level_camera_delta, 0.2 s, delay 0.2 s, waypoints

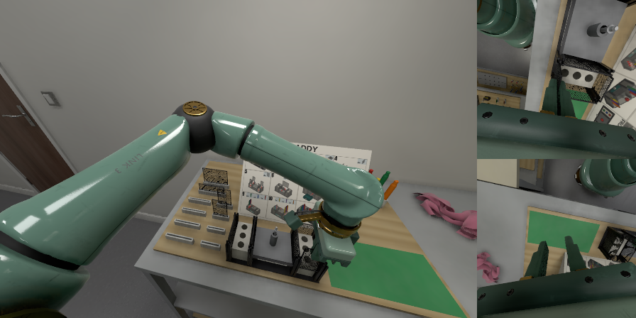R 444 265 118, 0 100 -1, -98 0 -21, 29. L 186 399 189, -1 100 0, 21 0 98, 2. Base. Camera 546, 0 56 83, 100 0 0

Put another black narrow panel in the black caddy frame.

R499500500 L499544499500500500498 B500500499
